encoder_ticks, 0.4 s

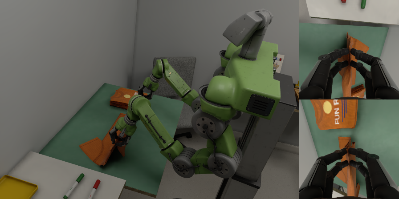R joints 12 -27 83 65 144 125 -61, 530 -260 188, 37 5 -93, -92 -13 -37, 0, tips 18 -10 144, 18 5 143, -18 7 144, -18 -8 144. L joints -10 -32 70 91 120 138 -38, 473 156 187, 37 5 -93, 92 13 37, 0, tips 18 9 145, 18 -7 144, -18 -8 144, -18 9 145. Torso joints 704. Base. Camera 59 921 1001, 28 -79 -54, -91 -40 10
2184,1742,2994,2783,3682,3469,1354,0,18,-10,144,18,5,143,-18,7,144,-18,-8,144,1931,1688,2842,3084,3415,3624,1615,0,18,9,145,18,-7,144,-18,-8,144,-18,9,145,704,0,0,2048

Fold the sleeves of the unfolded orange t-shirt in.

2195,1739,3001,2854,3675,3512,1332,0,18,16,128,18,-29,118,-18,-29,117,-18,29,118,1918,1657,2904,3108,3382,3642,1600,0,18,-17,129,18,29,118,-18,29,118,-18,-30,118,700,0,0,2048
